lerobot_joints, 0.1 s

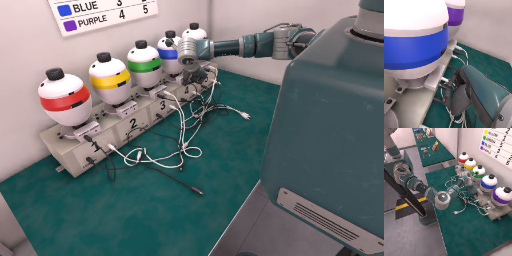R joints 68 53 -77 91 -140 93 -44, 616 -336 112, 35 8 -93, 0 -100 -8, 0, tips 18 36 106, 19 56 108, 6 46 62, -10 44 56, -22 42 50. Torso joints 703. Base. Camera 63 287 538, 51 -59 -62, -77 -64 -3
{"j1.pos": 68.2, "j2.pos": 52.7, "j3.pos": -76.8, "j4.pos": 91.4, "j5.pos": -140.0, "j6.pos": 92.7, "j7.pos": -44.5, "grip.pos": 0, "thumb_x.pos": 17.9, "thumb_y.pos": 35.9, "thumb_z.pos": 105.7, "index_x.pos": 18.6, "index_y.pos": 56.3, "index_z.pos": 107.9, "middle_x.pos": 6.2, "middle_y.pos": 45.6, "middle_z.pos": 62.2, "ring_x.pos": -10.2, "ring_y.pos": 43.6, "ring_z.pos": 55.7, "little_x.pos": -21.8, "little_y.pos": 41.8, "little_z.pos": 50.5, "t1.pos": 702.9, "forward.pos": 0.0, "left.pos": 0.0, "turn_left.pos": 0.0}

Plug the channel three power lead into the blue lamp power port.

{"j1.pos": 67.7, "j2.pos": 54.3, "j3.pos": -76.7, "j4.pos": 94.3, "j5.pos": -139.8, "j6.pos": 93.5, "j7.pos": -43.4, "grip.pos": 0, "thumb_x.pos": 22.1, "thumb_y.pos": 57.5, "thumb_z.pos": 91.8, "index_x.pos": 23.6, "index_y.pos": 35.6, "index_z.pos": 91.9, "middle_x.pos": 6.2, "middle_y.pos": 45.6, "middle_z.pos": 62.3, "ring_x.pos": -10.3, "ring_y.pos": 43.7, "ring_z.pos": 55.6, "little_x.pos": -21.3, "little_y.pos": 41.7, "little_z.pos": 50.5, "t1.pos": 702.9, "forward.pos": 0.1, "left.pos": 0.0, "turn_left.pos": 0.0}
